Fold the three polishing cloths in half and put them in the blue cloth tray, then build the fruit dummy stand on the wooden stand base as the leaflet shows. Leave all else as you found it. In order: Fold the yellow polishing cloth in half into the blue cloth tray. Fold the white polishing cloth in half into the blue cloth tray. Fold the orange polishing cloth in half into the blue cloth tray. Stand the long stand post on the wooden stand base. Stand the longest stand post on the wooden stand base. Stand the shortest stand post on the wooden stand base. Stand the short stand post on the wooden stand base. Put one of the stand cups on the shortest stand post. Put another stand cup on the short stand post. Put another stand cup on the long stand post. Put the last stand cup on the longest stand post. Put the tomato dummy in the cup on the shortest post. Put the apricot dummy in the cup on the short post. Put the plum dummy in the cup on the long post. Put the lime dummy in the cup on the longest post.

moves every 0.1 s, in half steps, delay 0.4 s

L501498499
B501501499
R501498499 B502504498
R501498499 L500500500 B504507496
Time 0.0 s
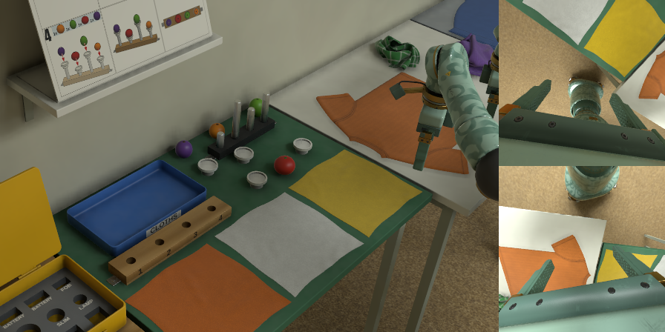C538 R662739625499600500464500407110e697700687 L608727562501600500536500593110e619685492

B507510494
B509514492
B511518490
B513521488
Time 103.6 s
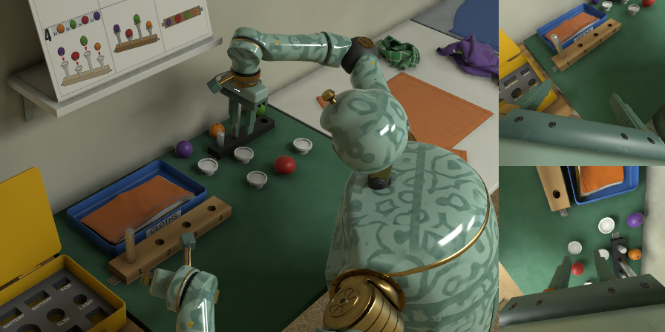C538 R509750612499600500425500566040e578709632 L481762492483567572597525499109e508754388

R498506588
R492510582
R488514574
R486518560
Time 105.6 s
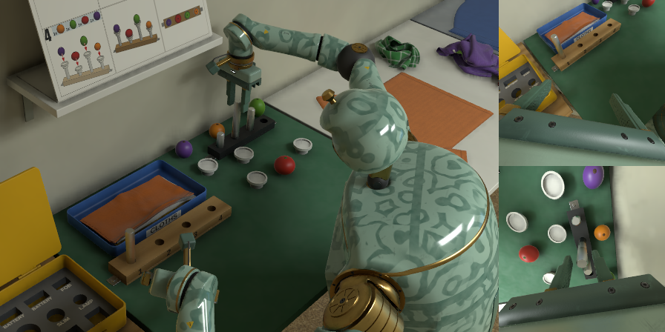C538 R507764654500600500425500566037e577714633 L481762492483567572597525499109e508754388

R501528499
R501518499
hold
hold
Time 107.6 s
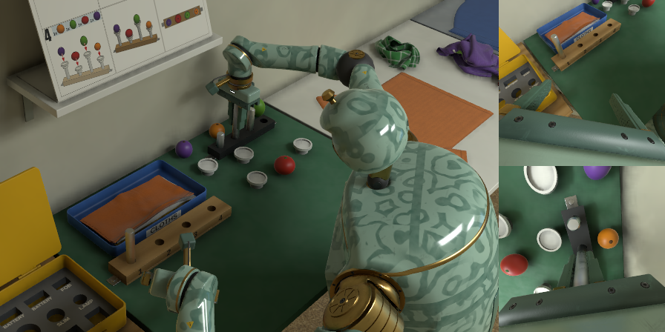C538 R507778654500600500425500566019e577718634 L481762492483567572597525499109e508754388

R503462497
R508460488
R516460475
R522462462
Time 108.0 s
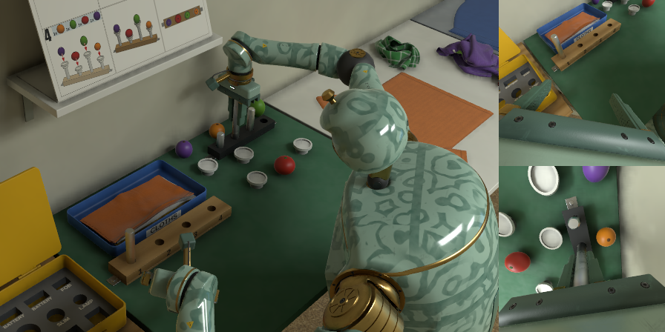C538 R507774654500600500425499566019e577717634 L481762492483567572597525499109e508754388

R524468452
R523474439
R521480428
R516486419
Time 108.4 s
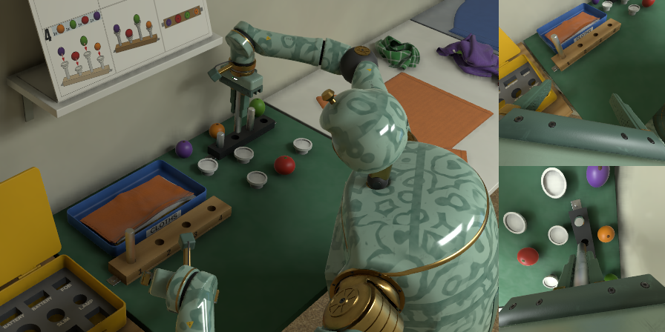C538 R509766651500600501425499566019e579715634 L481762492483567572597525499109e508754388

R509492414e506496500
R504496411e496492501
R500498409e486492499
R491500412e475490498
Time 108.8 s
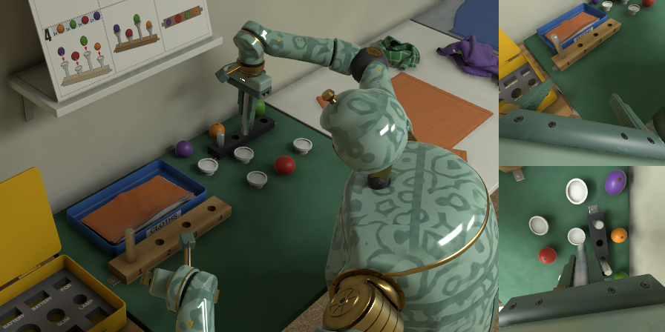C538 R514760639499600501425499566019e586716634 L481762492483567572597525499109e508754388

R484500413e463486498
R475500415e452482494
R467502417e443482489
R458502420e430482484
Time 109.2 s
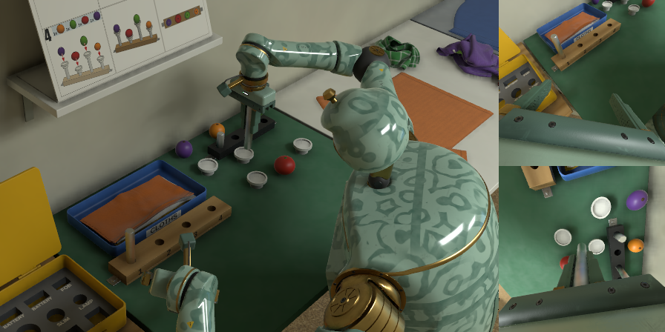C538 R515759621500600501425499566019e585715634 L481762492483567572597525499109e508754388

R454504424e429486483
R451504423e423486477
R448504423
R448504423
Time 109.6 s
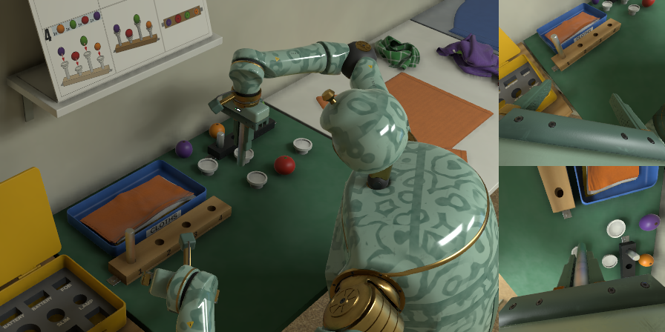C538 R510760603500600501425499566019e575711633 L481762492483567572597525499109e508754388

R449506425
R449510428
R449512430
R454518436
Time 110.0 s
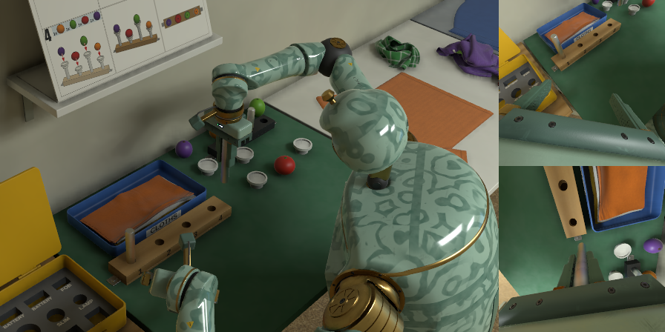C538 R500761587500600501425500566019e559708628 L481762492483567572597525499109e507754388

R458520444
R463522452
R470522460
R482514476
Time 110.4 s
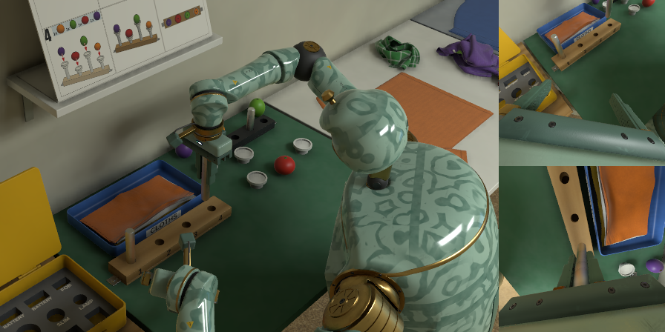C538 R489763572501600501425500566019e544707619 L481762492483567572597525499109e507754388

hold
hold
hold
R503506500
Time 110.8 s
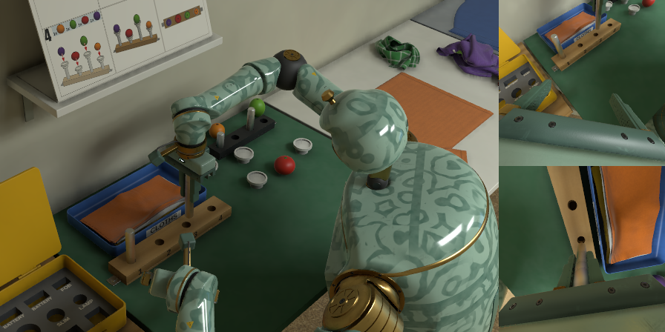C538 R481767562500600501425500566019e533710611 L481762492483567572597525499109e507754388

R504512502
R503514503
R501514501
R501514499
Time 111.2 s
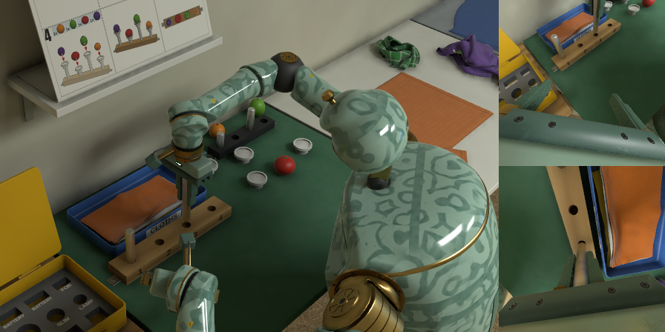C538 R480768561500600500425500566019e533710611 L481762492483567572597525499109e507754388

R501512499
R501512499
R500512500
R501512501
